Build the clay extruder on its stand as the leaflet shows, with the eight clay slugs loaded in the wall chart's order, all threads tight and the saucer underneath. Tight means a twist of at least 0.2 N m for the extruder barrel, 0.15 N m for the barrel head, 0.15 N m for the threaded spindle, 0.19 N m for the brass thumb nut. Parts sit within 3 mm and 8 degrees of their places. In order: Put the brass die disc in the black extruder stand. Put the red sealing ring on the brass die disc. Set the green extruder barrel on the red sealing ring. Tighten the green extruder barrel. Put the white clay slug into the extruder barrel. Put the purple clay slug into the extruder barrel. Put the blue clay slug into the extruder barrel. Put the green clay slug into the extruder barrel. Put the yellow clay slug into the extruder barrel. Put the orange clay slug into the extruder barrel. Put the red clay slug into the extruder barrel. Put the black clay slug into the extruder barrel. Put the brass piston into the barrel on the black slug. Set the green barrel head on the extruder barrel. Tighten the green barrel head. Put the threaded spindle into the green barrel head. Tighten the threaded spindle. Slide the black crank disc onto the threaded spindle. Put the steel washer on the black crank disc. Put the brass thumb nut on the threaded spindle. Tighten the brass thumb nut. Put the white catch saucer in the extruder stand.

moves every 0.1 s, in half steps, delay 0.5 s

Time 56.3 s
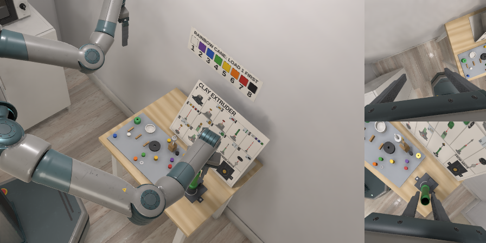C555 R555825406500600500598500480037e501746340 L460788562500600500552500414128e439753487

R497496501500358500500
R497496501500352500500
R497496501500350500500
R497496501500348500500
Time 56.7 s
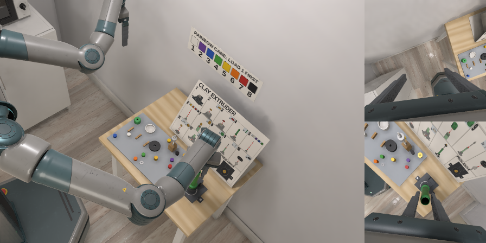C555 R555825406500600500600500491037e501746340 L460788562500600500552500414128e439753487

R497496501500348500500e505486507
R496498500500348500500
R497498501500348500500
R497496501500348500500
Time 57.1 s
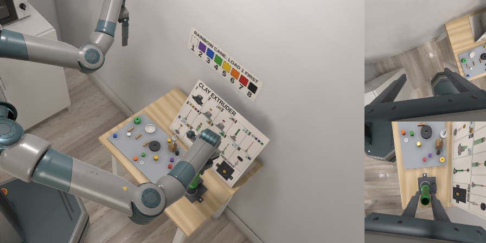C555 R555825406500600500572500569037e501744340 L460788562500600500552500414128e439753487

R497496501500348500500
R496498500500348500500
R497496501500348500500
R497496501500348500500
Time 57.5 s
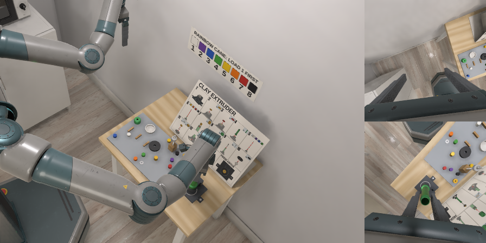C555 R555825406500600500497500600037e502742340 L460788562500600500552500414128e439753487

R497496501500348500500
R497498501500348500500
R498498499500348500500
R498496499500348500500
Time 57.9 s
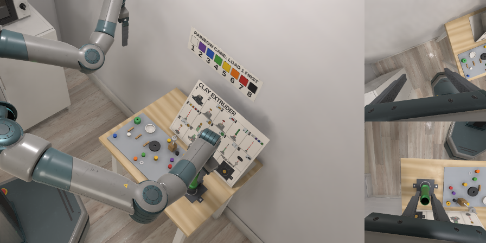C555 R555825406500600500431500573037e502741340 L460788562500600500552500414128e439753487

R498496499500348500500
R496496500499348502500e505488512
R496498500499348502500
R497496501500350500500
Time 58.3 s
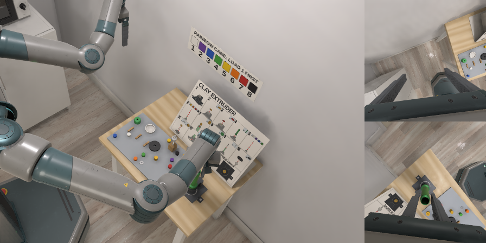C555 R555825406500600500401500488037e503740340 L460788562500600500552500414128e439753487

R497498501500350500500
R497498501500350500500
R497498501500380500500
R497496501500426500481
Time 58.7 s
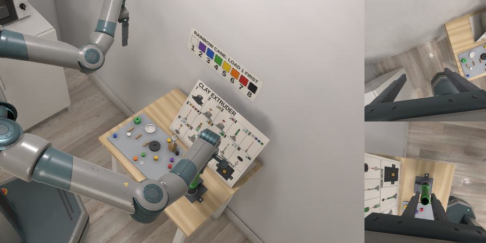C555 R555825406500600500434500425037e503739340 L460788562500600500552500414128e439753487

hold
hold
hold
hold
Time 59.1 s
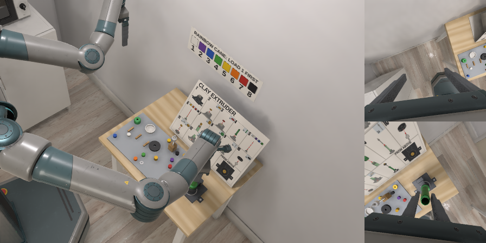C555 R555825406500600500510500400037e503737340 L460788562500600500552500414128e439753487

R496496500500532500500
R496496500500574500500
R496496500500612500500
R497496501500634500500
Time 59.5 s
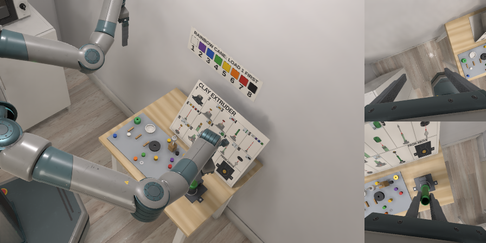C555 R555825406500600500532500405027e503737340 L460788562500600500552500414128e439753487

R497496501500640500500
R497496501500644500500
R497496501500644500500
R497496501500644500500e502504510
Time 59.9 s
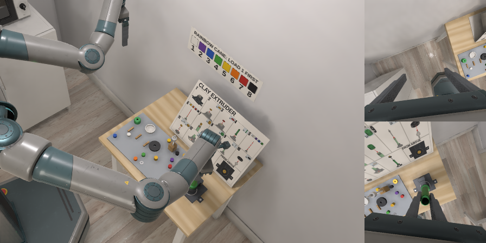C555 R555825406500600500511500401027e503737340 L460788562500600500552500414128e439753487

R497496501500644500500
R497496501500644500500
R497496501500646500500
R497496501500646500500
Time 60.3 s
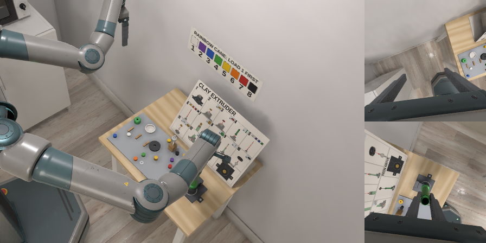C555 R555825406500600500439500420027e503739340 L460788562500600500552500414128e439753487

R497496501500644500500
R497496501500644500500
R497496501500644500500
R497496501500644500500
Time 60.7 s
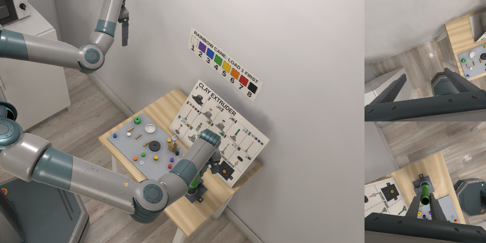C555 R555825406500600500400500497027e502740340 L460788562500600500552500414128e439753487

R497496501500644500500
R497496501500644500500e502504510
R497496501500646500500
R497496501500646500500
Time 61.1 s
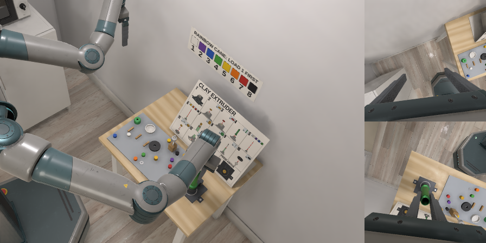C555 R555825406500600500427500569027e502741340 L460788562500600500552500414128e439753487

R497496501500640500500
R497496501500632500500
R497496501500614500500
R497496501500596500500
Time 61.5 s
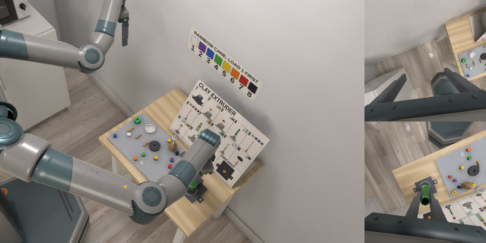C555 R555825406500600500498500600027e502742340 L460788562500600500552500414128e439753487

R497496501500566500500
R497496501500538500500
hold
hold
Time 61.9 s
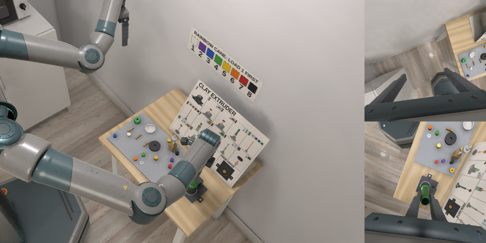C555 R555825406500600500565500576027e502743340 L460788562500600500552500414128e439753487

hold
hold
R497496501500516500500
R497496501500530500500
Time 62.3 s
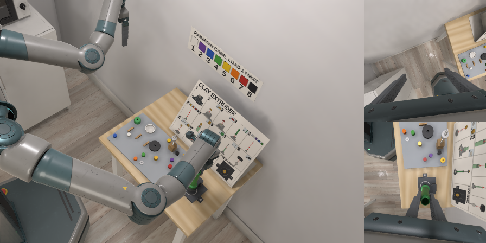C555 R555825406500600500584500554027e501744340 L460788562500600500552500414128e439753486

R497496501500542500500
R497496501500542500500
R497496501500532500500
hold
hold
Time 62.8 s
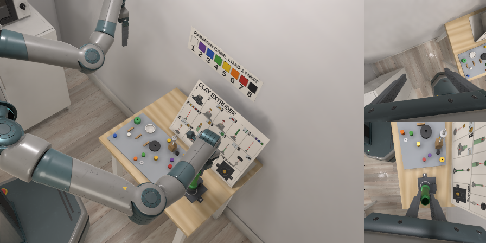C555 R555825406500600500586500551027e501744340 L460788562500600500552500414128e439753486

hold
hold
R497496501500520500500
R497496501500538500500
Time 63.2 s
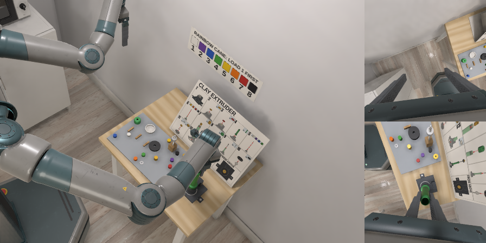C555 R555825406500600500595500531027e501745340 L460788562500600500552500414128e439753487

R497496501500538500500
hold
hold
hold
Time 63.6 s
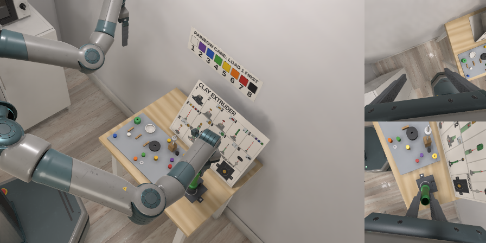C555 R555825406500600500595500530027e501745340 L460788562500600500552500414128e439753487

hold
hold
R497496501500500500510
hold
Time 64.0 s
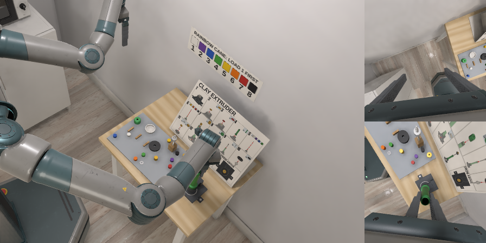C555 R555825406500600500599500512027e501745340 L460788562500600500552500414128e439753487

hold
hold
R496498498500476500500
R496496498500436500500
R496496498500396500500
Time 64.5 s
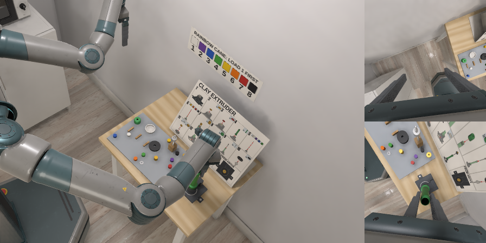C555 R555825406500600500599500512037e501745340 L460788562500600500552500414128e439753487

R497496501500370500500
R497498501500360500500
R497498501500358500500e506488510
R497496501500358500500
R497496501500358500500
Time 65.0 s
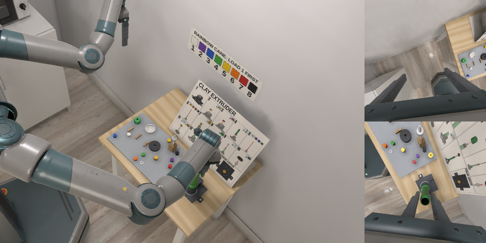C555 R555825406500600500597500523037e501745340 L460788562500600500552500414128e439753487

R497496501501356498500
R497496501501356498500
R497496501500356500500
R496498500500356500500
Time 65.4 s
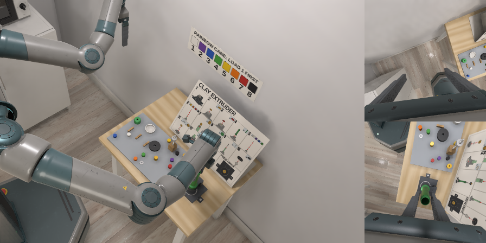C555 R555825406500600500558500582037e502744340 L460788562500600500552500414128e439753486

R496498500500356500500
R496498500500356500500
R497496501500358500500
R497496501500358500500
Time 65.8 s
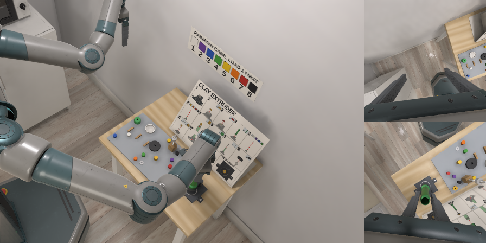C555 R555825406500600500473500596037e502742340 L460788562500600500552500414128e439753487

R497496501500380500500
R497496501500422500500
hold
hold
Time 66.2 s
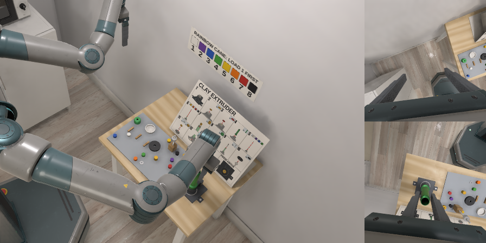C555 R555825406500600500418500557037e502741340 L460788562500600500552500414128e439753487

R497498501500496500500
hold
R497498501500500500481
hold
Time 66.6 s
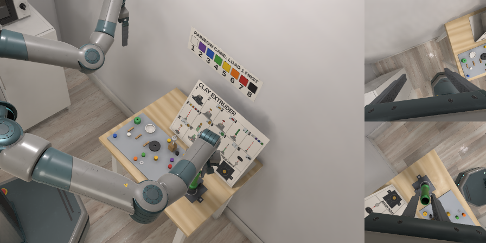C555 R555825406500600500400500494037e502740340 L460788562500600500552500414128e439753487

hold
hold
R497496501500516500500
R497496501500542500500e503500511
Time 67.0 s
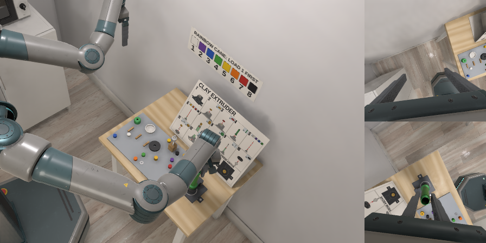C555 R555825406500600500401500488037e502740340 L460788562500600500552500414128e439753487

R497496501500568500500
R498496499500584500500
R496496498500580500500
R497496501500564500500
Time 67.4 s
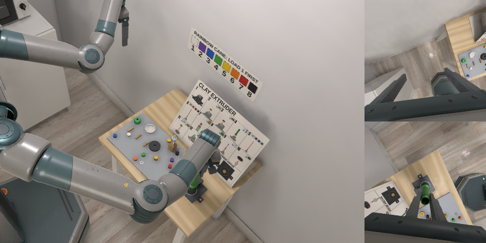C555 R555825406500600500401500489028e502740340 L460788562500600500552500414128e439753487

R497496501500546500500
R497496501500536500500
R497496501500532500500
R497496501500532500500
